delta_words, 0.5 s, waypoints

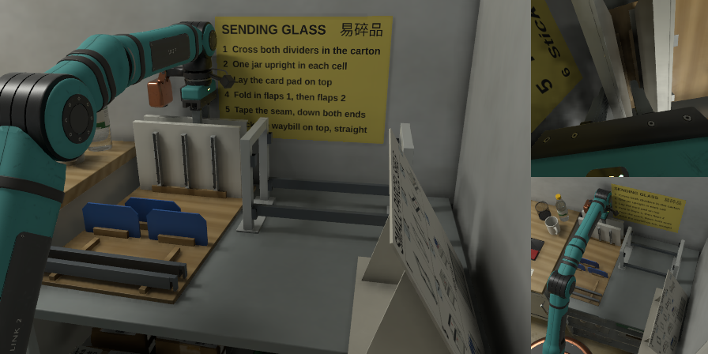R -165 351 1222, 1 100 2, -25 2 -97, 36. Base. Camera 509, -1 36 93, 100 2 0

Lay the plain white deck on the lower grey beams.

R down 2 tipaway 0 close 36 B500500500
